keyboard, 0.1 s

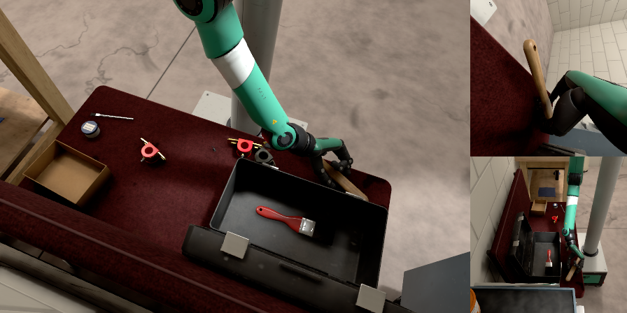R 323 810 381, 49 67 -56, 75 0 66, 29, tips 22 24 153, 22 93 155, 8 54 93. Camera 844, 2 88 48, 100 -2 0

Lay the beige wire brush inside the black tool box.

> z2
